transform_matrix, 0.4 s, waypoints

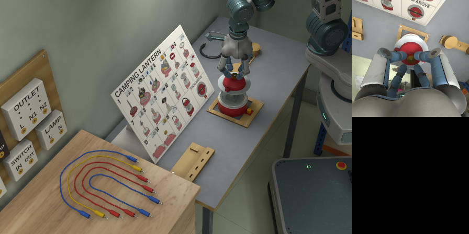R 477 -45 179, 0 0 -100, -87 -50 0, 33, tips 0 -26 157, 26 0 157, 0 26 158, -26 0 157. Base. Camera 673 1286 1370, 1 -68 -73, -100 2 -3
matrix: 0.497 -0.867 0.005 0.477 -0.868 -0.497 0.001 -0.045 0.002 -0.004 -1.000 0.179; gripper: 0.033; thumb: 0.000 -0.026 0.157; index: 0.026 0.000 0.157; middle: 0.000 0.026 0.158; ring: -0.026 0.000 0.157
base: 0.000 0.000 0.000

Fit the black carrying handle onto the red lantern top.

matrix: 0.498 -0.867 0.003 0.477 -0.867 -0.498 0.000 -0.045 0.001 -0.002 -1.000 0.191; gripper: 0.032
